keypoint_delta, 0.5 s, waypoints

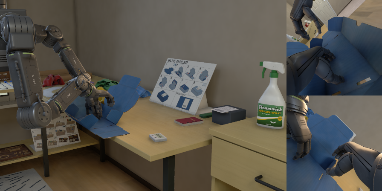R -184 384 1510, 25 93 26, 67 -36 64, 40, tips 12 13 105, 18 66 105, 3 66 105, -10 66 102, -23 68 92. L -265 464 1612, 1 100 0, -62 1 78, 60, tips 12 -2 104, 17 -75 105, 3 -75 105, -10 -76 102, -23 -76 91. Base. Camera 478, 0 21 98, 100 0 0

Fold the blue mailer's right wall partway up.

R487512359515494532490479544t500499500i500499500m500500500r500500500l500500500 L500508500500499497495501505t500498500i500500500m500501501r500500500l500499499 B500500500
